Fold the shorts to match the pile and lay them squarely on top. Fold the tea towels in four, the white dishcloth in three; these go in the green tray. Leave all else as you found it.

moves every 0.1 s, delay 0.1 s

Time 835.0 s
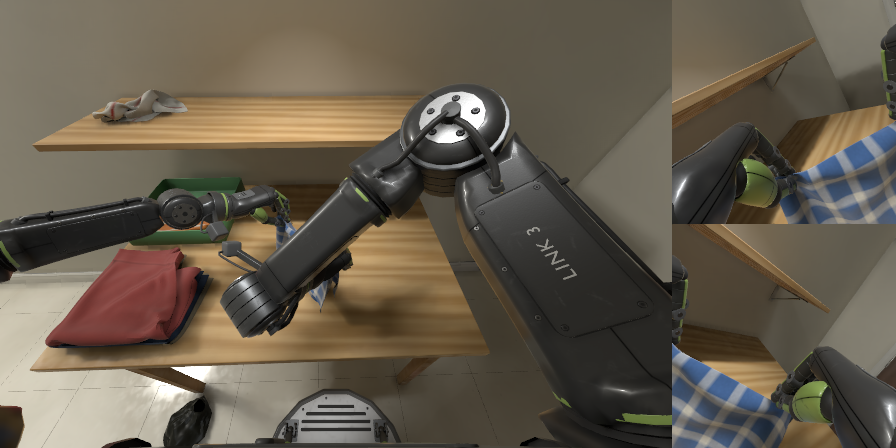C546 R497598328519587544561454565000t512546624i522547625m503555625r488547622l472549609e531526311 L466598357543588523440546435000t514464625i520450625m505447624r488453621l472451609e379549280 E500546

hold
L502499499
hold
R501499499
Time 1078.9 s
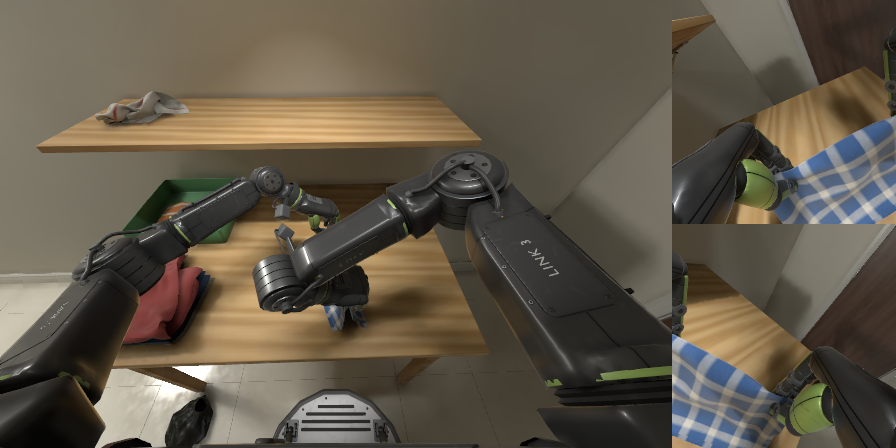C546 R508614316508598518594487530000t516534624i522549625m504550625r487547622l472549609e545543318 L495614358517598489406513470000t515465625i521450625m504450625r488453622l472451609e410578305 E500546

R499486501503492495500e492482497 L488485498503492495500
R499488502503492495500e491484496 L487487498503492496500
R498488503503492495500e492484496 L487488498503492496500
R498487503503492495500e493485496 L486488498503492495500
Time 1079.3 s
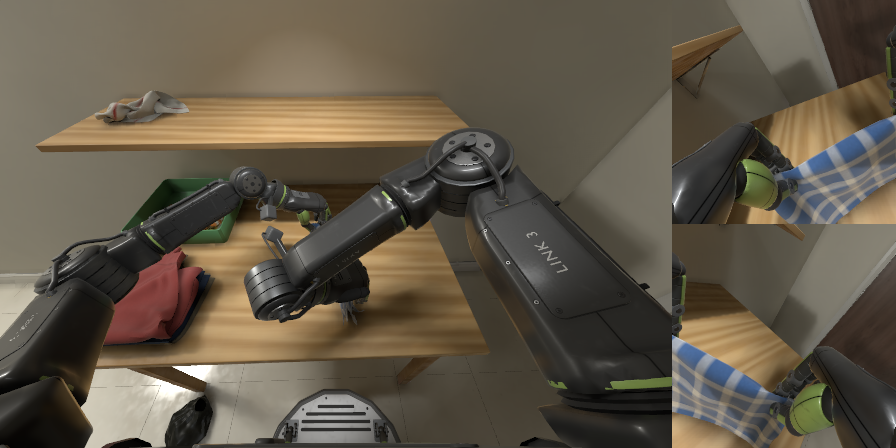C546 R508608318512596524589478541000t516535624i522549625m504550625r487547622l472549609e541536316 L489609358524597496411521459000t515465625i521450625m504450625r488453622l472451609e401577299 E500546

R497488504503492496500e492486495 L486488498503491495500
R496489505503492496500 L486489498503492495500
R496490505503492495500 L485489498503492495500e483496486
R496491505504492495500 L485490499503492496500
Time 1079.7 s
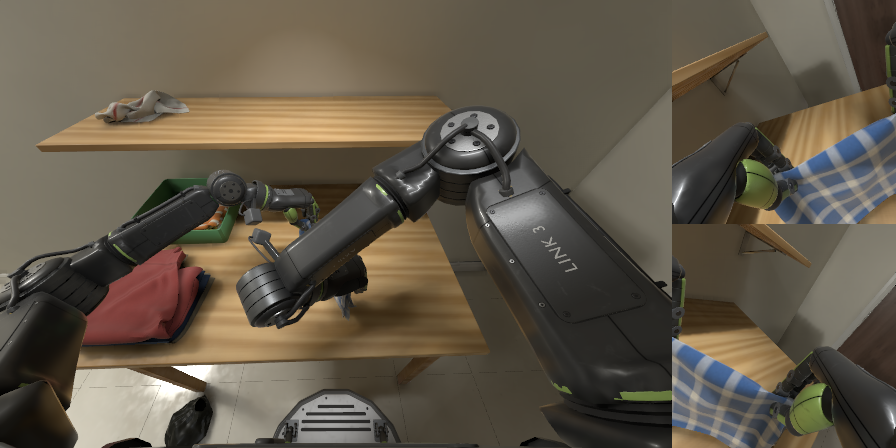C546 R506603320516594530581470550000t516535624i522549625m504550625r487547622l472549609e538530314 L483604357532595504419530450000t515465625i521450625m504450625r488453622l472451609e393576292 E500546

R495492506503492496500 L486492499503493496500
R495492506503493496500 L486493499502493496500
R494494506503493496500 L486494498502493496500
R494495506503493497500 L486494498503493497500
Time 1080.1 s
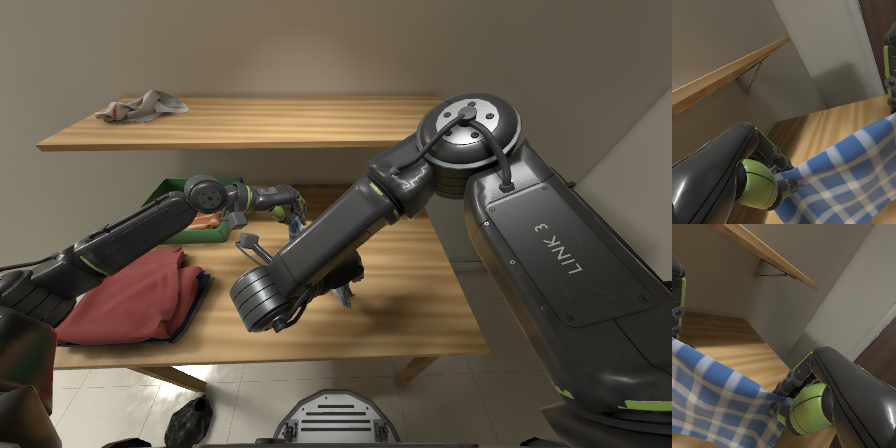C546 R503600324518591536573462558000t516535624i522549625m504550625r487547622l472549609e535527312 L476600358537592512427537442000t515465625i521450625m504450625r488453622l472451609e387575286 E500546

R495495506503494497500 L487495499503494497500
R495496506502494497500 L488496499502494496500
R494497506502494497500e496500499 L487498499502494496500
R494498506503494497500e496503500 L487498499502494497500
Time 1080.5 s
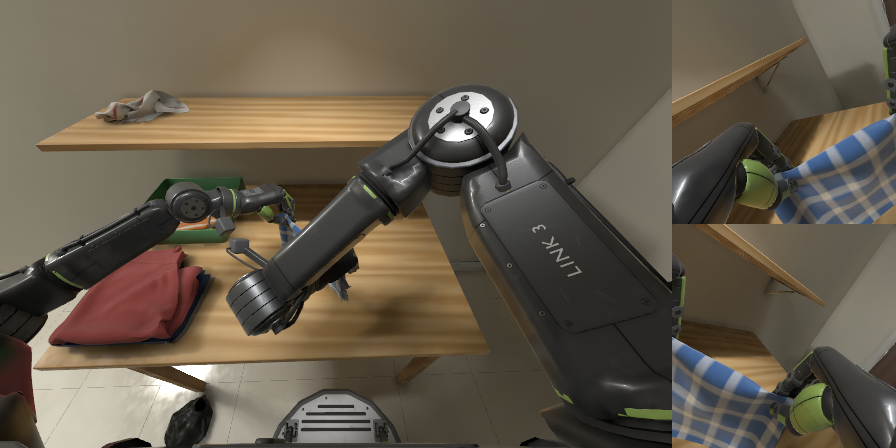C546 R500598327519589541565457563000t516535624i522549625m504550625r487547622l472549609e533526311 L470599358541589519436543437000t515465625i521450625m504450625r488453622l472451609e382574279 E500546

R495499505502495497500e496503500 L489498499502495498500
R497499503501497498500 L494498499501497499500
hold
hold
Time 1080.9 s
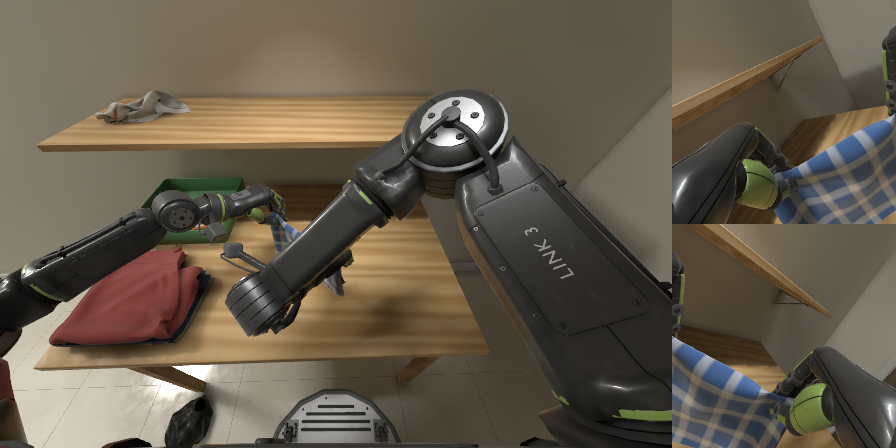C546 R498599329520587544559453566000t516535624i522549625m504550625r487547622l472549609e532527311 L466599358542588524441546434000t515465625i521450625m504450625r488453622l472451609e380574276 E500546

hold
hold
hold
hold
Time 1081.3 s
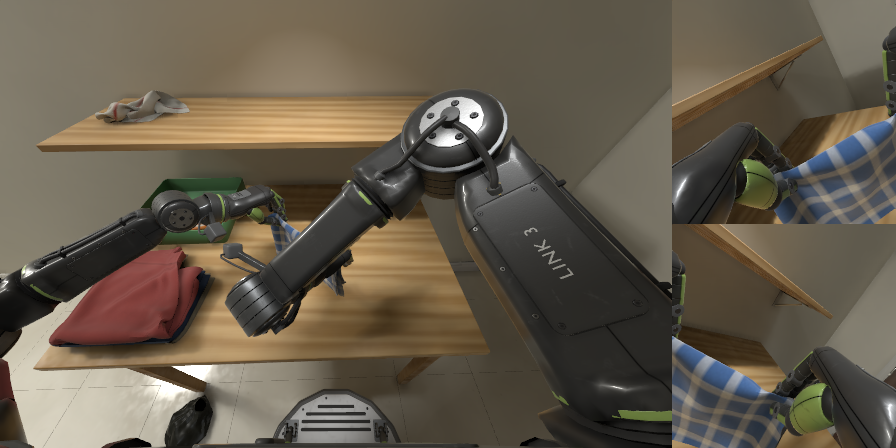C546 R498599329520587545559453566000t516535624i522549625m504550625r487547622l472549609e532527311 L466599358542588523441546434000t515465625i521450625m504450625r488453622l472451609e380574276 E500546

hold
hold
hold
L500499499501500500500
R499498502502497499500 L497498499502497499500
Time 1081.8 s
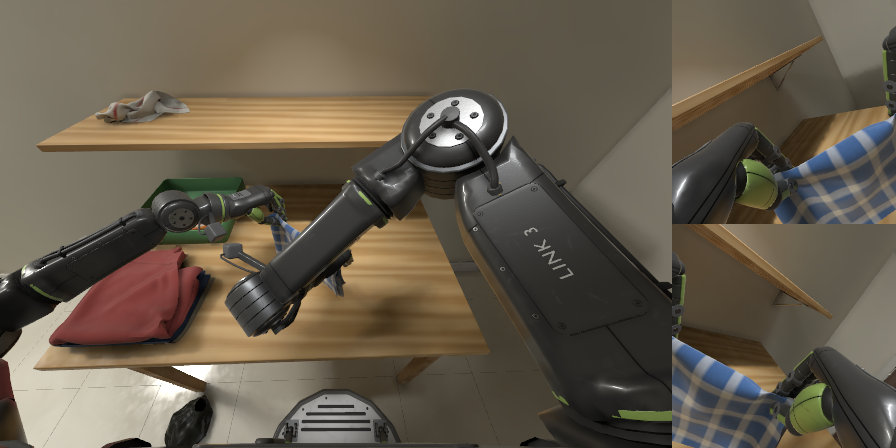C546 R498599329520587545559453566000t516535624i522549625m504550625r487547622l472549609e532527311 L466599358542588524441546434000t515465625i521450625m504450625r488453622l472451609e380574276 E500546

R497497506503495498500e499501500 L493497500503495498500
R497496507503494498500e501503501 L490497500504494497500
R497496508504494498500e501502501 L490497500504494497500
R496497509504493498500e499502500 L490496501504493498500
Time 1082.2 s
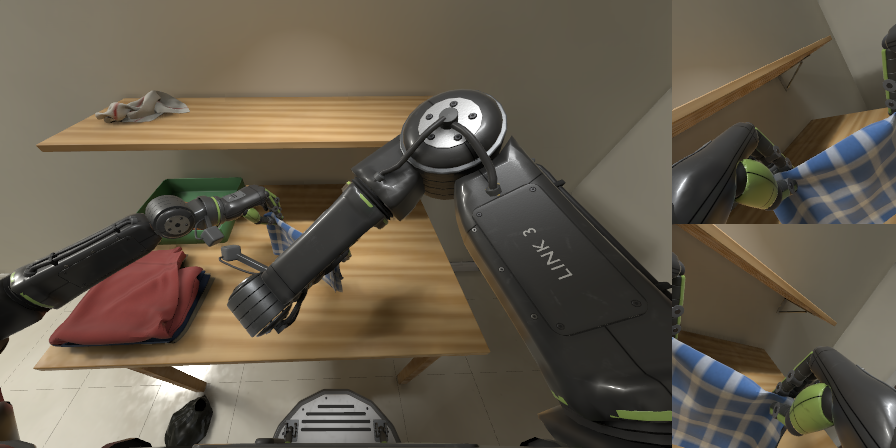C546 R497597333519585550553449568000t517535624i522550625m504550625r487547622l472549609e533527312 L462598359543585531447551432000t515465625i521450625m504450625r488453622l472451609e378573272 E500546

R496497509504493497500e501501501 L490496500504493498500
R496496510505492497500e502504502 L490496499504493497500
R494496511505492497500e503506503 L489495500505492497500
R494496511505492497500e503508503 L488496500505492497500
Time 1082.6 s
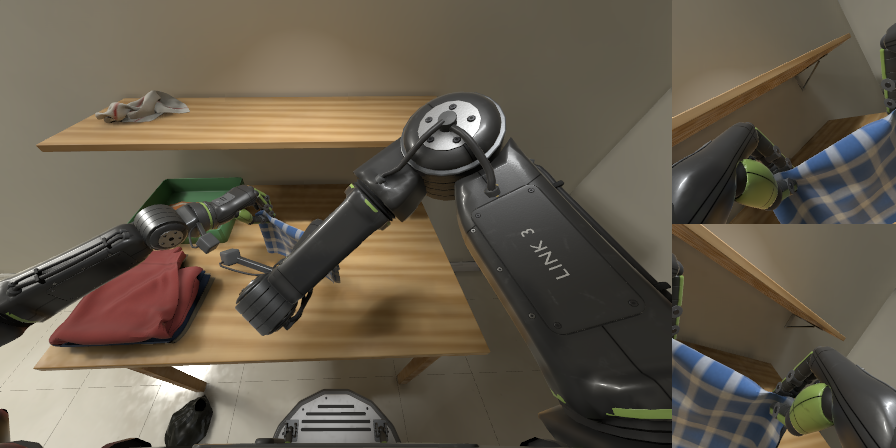C546 R494596338516581557542442570000t517535624i522550625m504550625r487547622l472549609e533529312 L457596360542581541457558430000t515465625i521450625m504450625r488453622l472451609e376575266 E500546

R494496512506491497500e504507503 L488497500505492497500
R494496512506491498500e505506503 L489496500506491497500
R494496511505491498500e507507504 L489496500506491498500
R494497511505491498500e507509504 L489496500505491498500
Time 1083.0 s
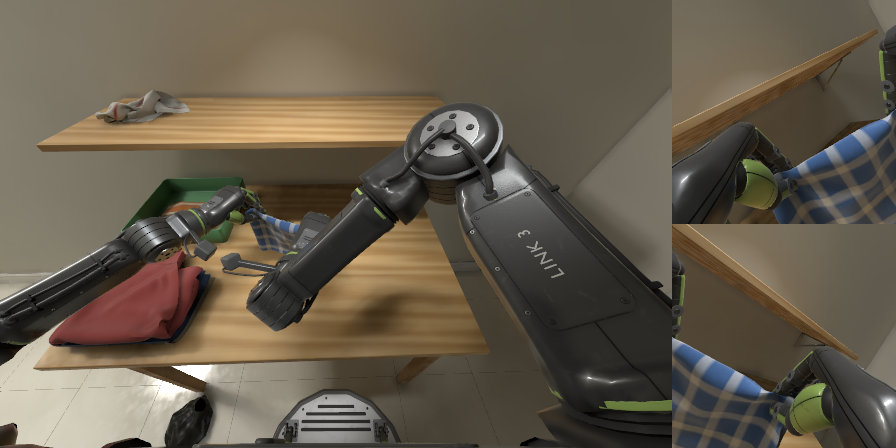C546 R491595344512575565531435569000t517535624i522550625m504550625r487547622l472549609e536532314 L451595361540575553469565431000t515465625i521450625m504450625r488453622l472451609e376581260 E500546

R494497511506491499500e508508504 L490496499505492498500
R494497511505492499500e509507504 L490497499505492499500
R494496510505493499500e509507504 L491496500505492499500
R494497509505493499500e506507503 L492497500505493499500
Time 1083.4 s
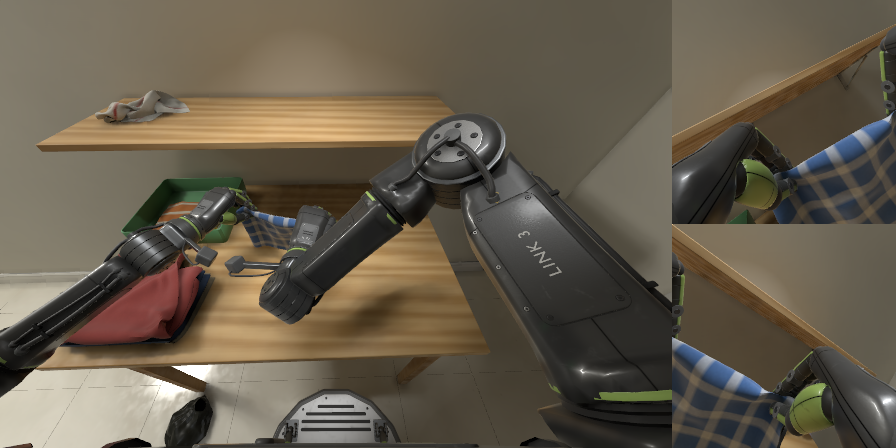C546 R487594349505570572520429568000t517535624i522550625m504550625r487547622l472549609e540535316 L446593361534570563480571433000t515465625i521450625m504450625r488453622l472451609e379590254 E500546

R495497509504493499500e506503502 L492497499504494499500
R495497509504493499500e504503501 L492497499504494499500
R496498507504494499500e503503501 L494498499504494499500
R498498504e502503501 L497498499
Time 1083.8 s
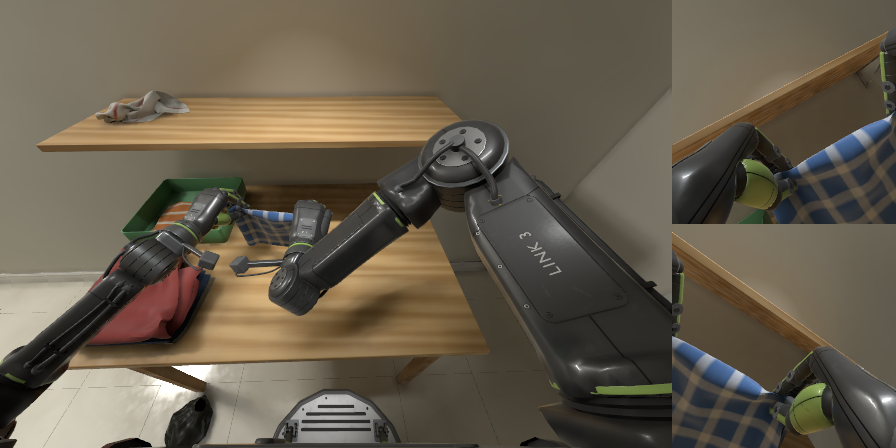C546 R484593354499565576512424564000t517535624i522550625m504550625r487547622l472549609e542536316 L441592362529565570487575436000t515465625i521450625m504450625r488453622l472451609e383598250 E500546

L500498499501499500500
hold
hold
hold
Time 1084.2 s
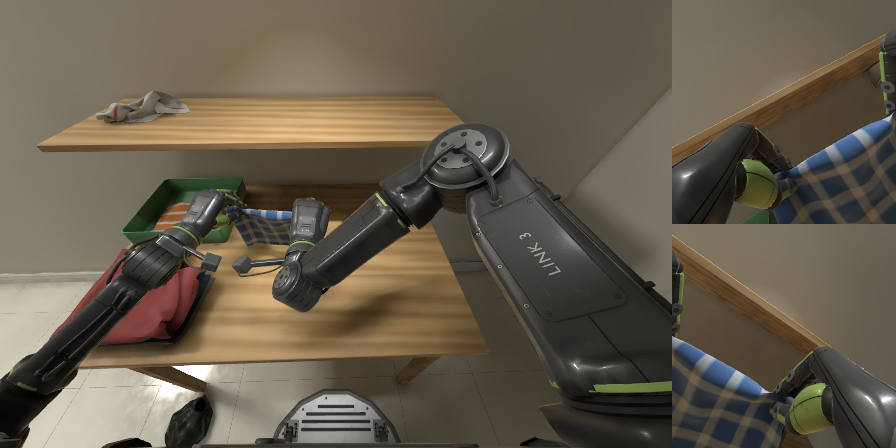C546 R484593355498564577510424564000t517535624i522550625m504550625r487547622l472549609e543537317 L441593362528564572489576436000t515465625i521450625m504450625r488453622l472451609e384599250 E500546

L501498499
hold
Re501502499 Le496500503
Re502504499 Le494502504
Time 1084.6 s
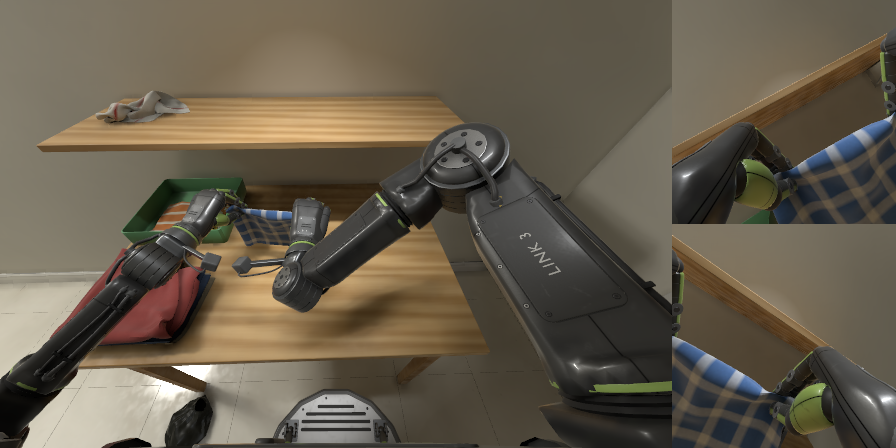C546 R484592355498564577511424564000t517535624i522550625m504550625r487547622l472549609e543537316 L441592362528564572489576436000t515465625i521450625m504450625r488453622l472451609e383598250 E500546

Re502504499 L501498499e495504505
R501497499e503504498 Le495504505
Re504505498 Le494506506
Re504506498 Le494507506
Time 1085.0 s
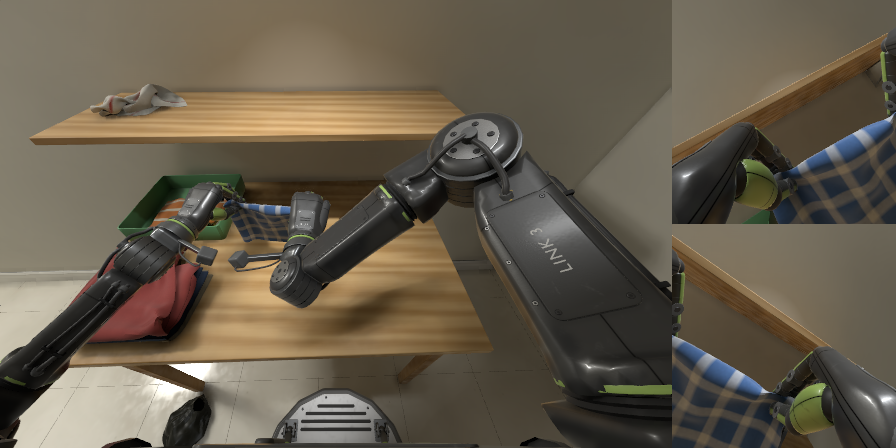C546 R484586355498564577511424564000t517535624i522550625m504550625r487547622l472549609e544533316 L441586362528564572489576436000t515465625i521450625m504450625r488453622l472451609e381595253 E500546

Re504506497 Le494507507
Re504507497 Le494507507
R501498499e505508497 Le494507507
Re505508497 L501498499e495507507
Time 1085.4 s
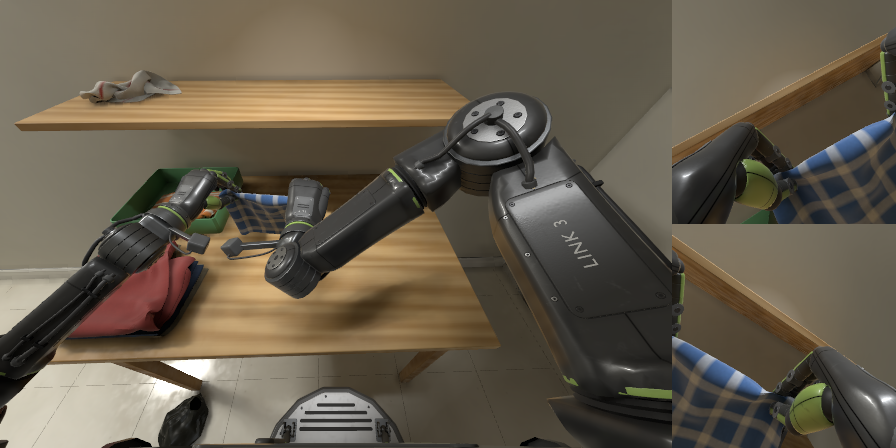C546 R484578355498564577511424564000t517535624i522550625m504550625r487547622l472549609e547528315 L441578362528564572489576436000t515465625i521450625m504450625r488453622l472451609e379590256 E500546

Re504507496 Le495508507
R501499499e504508496 L501499499e495508507
R501499499e505509496 Le496509507
Re504508496 Le497508506
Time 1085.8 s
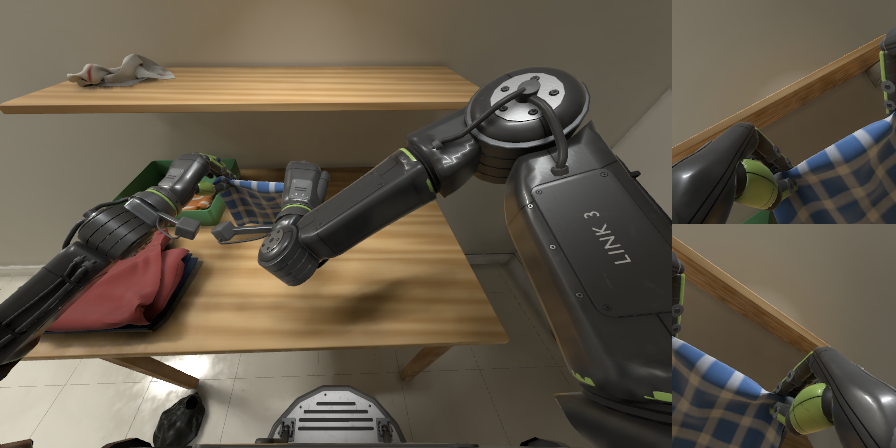C546 R484569355498564577511424564000t517535624i522550625m504550625r487547622l472549609e549522313 L441569362528564572489576436000t515465625i521450625m504450625r488453622l472451609e377585259 E500546

R501499499e503507496 Le497507505
Re502506497 L501499499e498506504
Re502506498 Le499505503
R501499499e501504498 Le499504503
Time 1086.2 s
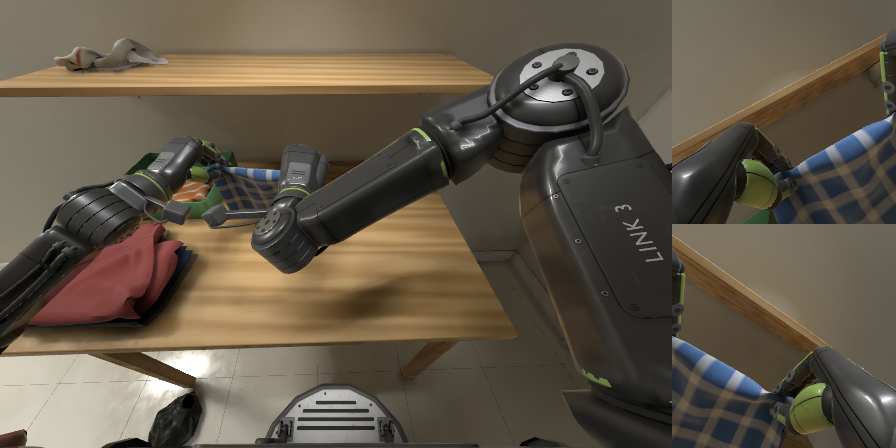C546 R484562355498564577511424564000t517535624i522550625m504550625r487547622l472549609e551518312 L440562362528564572489576437000t515465625i521450625m504450625r488453622l472451609e376581261 E500546

R501500499e500503499 L501499499
hold
hold
hold
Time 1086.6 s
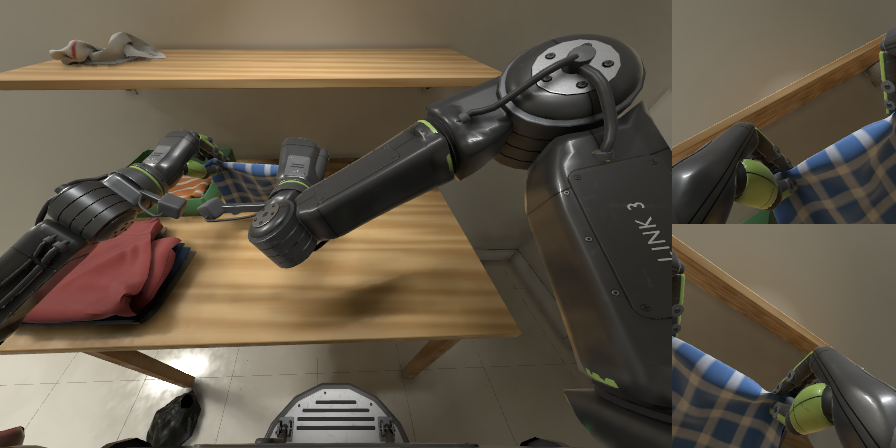C546 R484560355498564577511424564000t517535624i522550625m504550625r487547622l472549609e551517311 L440560362528564572489576436000t515465625i521450625m504450625r488453622l472451609e376579262 E500546

hold
hold
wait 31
B501502501
B503509504
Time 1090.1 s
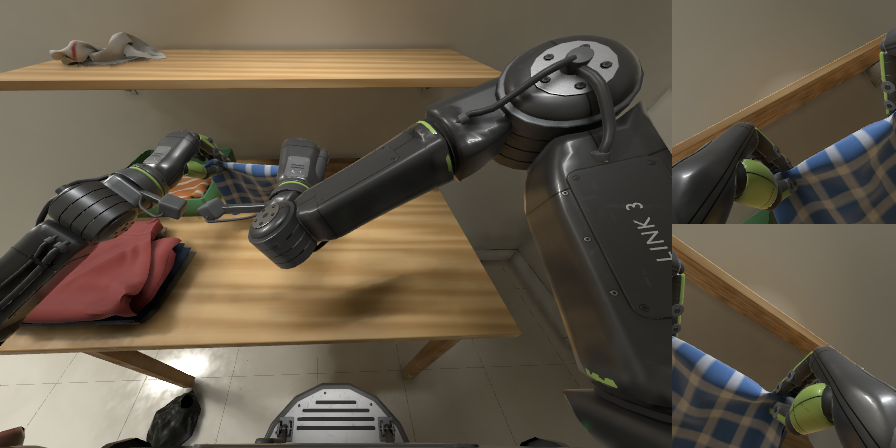C546 R484560355497564577511424564000t517535624i522550625m504550625r487547622l472549609e551517312 L440560362528564572489577437000t515465625i521450625m504450625r488453622l472451609e376580262 E500546

B507518508
B510529512
B513538516
L497500500500500500500 B516546520
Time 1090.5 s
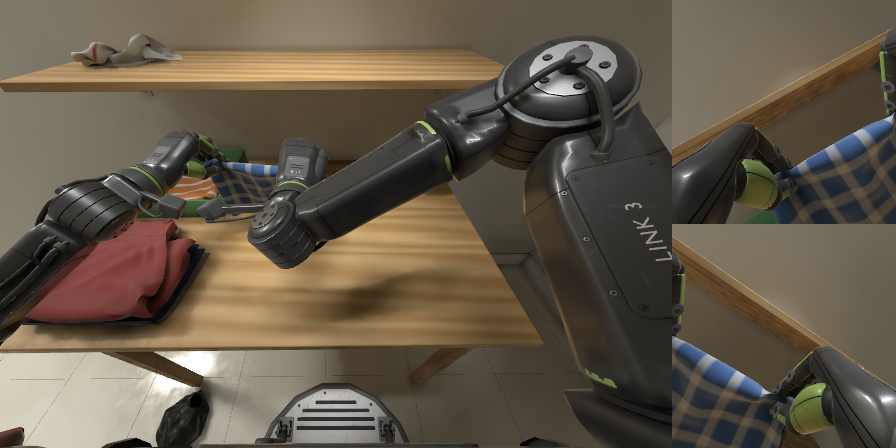C546 R483560355497564577511424564000t517535624i522550625m504550625r487547622l472549609e550517312 L440560362528564572489577437000t515465625i521450625m504450625r488453622l472451609e375579262 E500546

B518551522
B519555523
L501499499 B520557524
B520557525
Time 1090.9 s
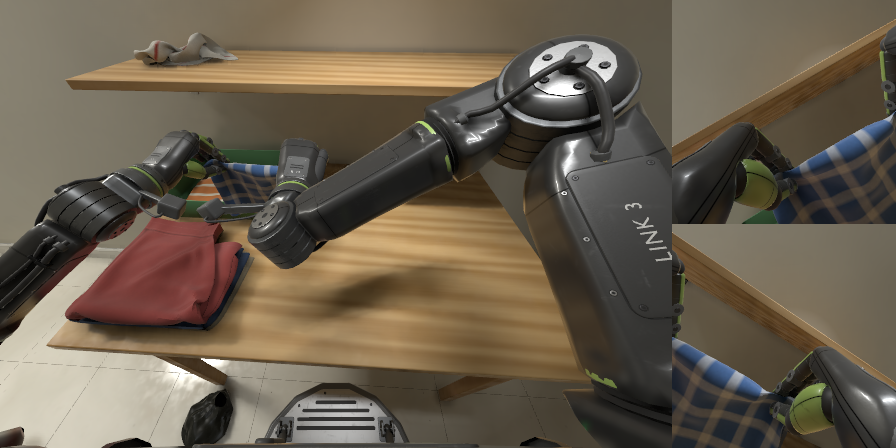C546 R483560355498564577510424564000t517535624i522550625m504550625r487547622l472549609e551517311 L440560362528564572489576436000t515465625i521450625m504449625r488453622l472451609e376579261 E500546

B519555524
B517551522
B515545519
B513538517
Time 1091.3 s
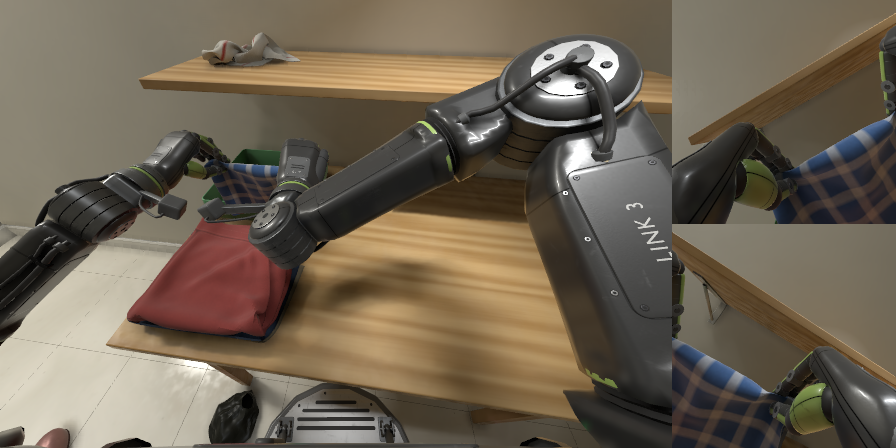C546 R484560355498564577511424564000t517535624i522550625m504550625r487547622l472549609e552517311 L441560362528564572489576436000t515465625i521450625m504449625r488453622l472451609e377579261 E500546

B511529513
B507519508
B503509504
hold
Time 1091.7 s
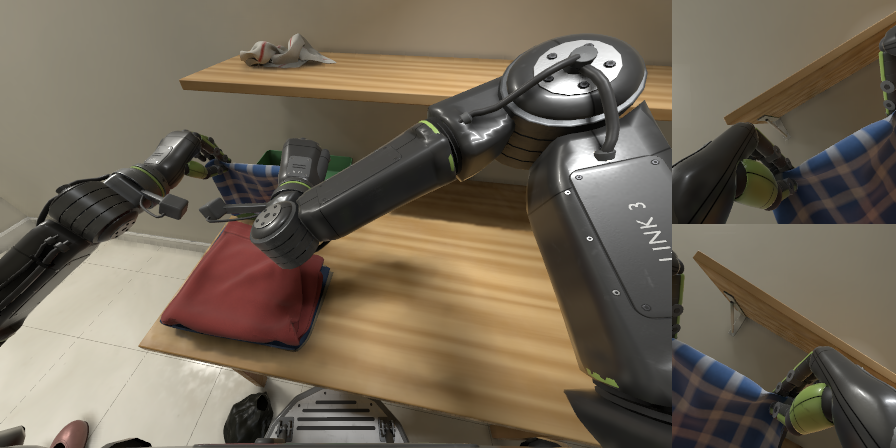C546 R485560355498564577511424564000t517535624i522550625m504550625r487547622l472549609e553517311 L441560361528564572489576436000t515465625i521450625m504449625r488453622l472451609e377580262 E500546

hold
hold
hold
hold
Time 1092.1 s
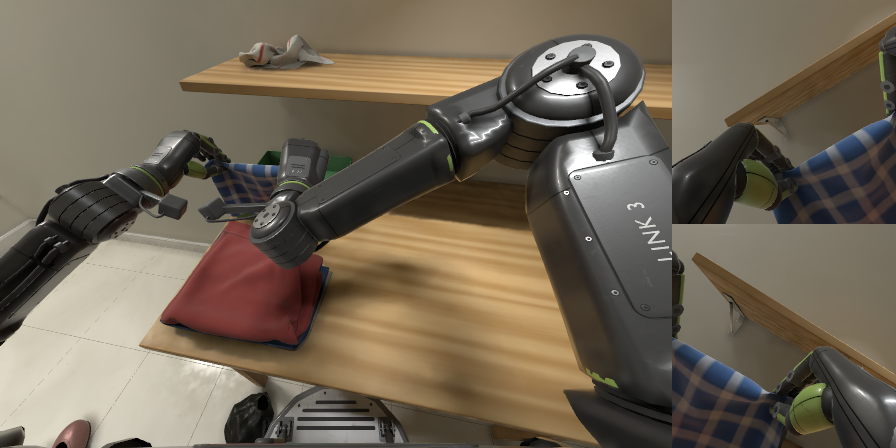C546 R484560355497564577511424564000t517535624i522550625m504550625r487547622l472549609e551517312 L440560362528564572489576437000t515465625i521450625m504449625r488453622l472451609e376579262 E500546

hold
hold
hold
R501499499 L501499499
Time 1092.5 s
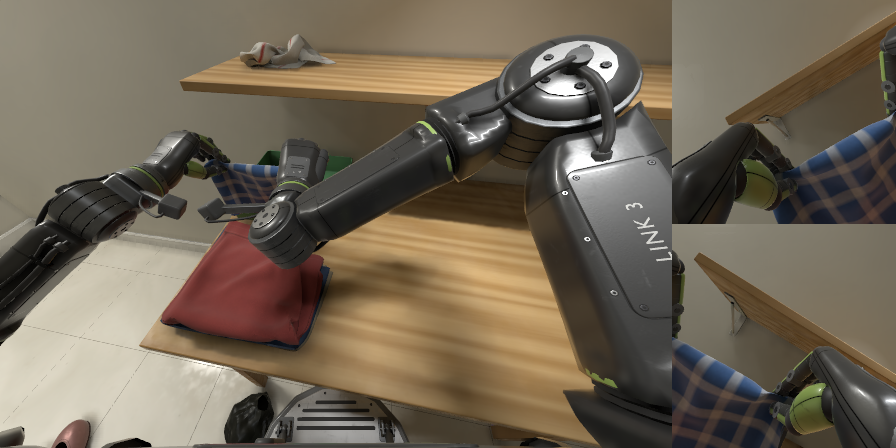C546 R484560355498564577511424564000t517535624i522550625m504550625r487547622l472549609e551517312 L440560362528564572489576437000t515465625i521450625m504449625r488453622l472451609e376579262 E500546

hold
hold
R502500506501500500500e497495497 L502499506501500500500
R504500513503500500500e496491495 L504500513503500500500
R505500516503500500500e498495497 L505500517503500499500
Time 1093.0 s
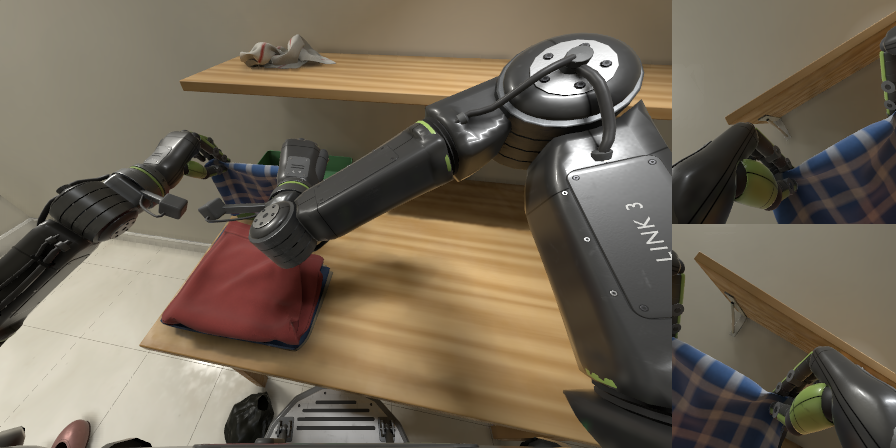C546 R484561357498563578511423563000t517535624i522550625m504550625r487547622l472549609e550515311 L441560364528563573489577437000t515465625i521450625m504449625r488453622l472451609e378582264 E500546

R505500516503500500500 L505501518503500499500
R505501518504500500500 L505501519504500500500
R505501520504500499500 L505501520504500500500
R505501521504500499500 L505501521504500499500
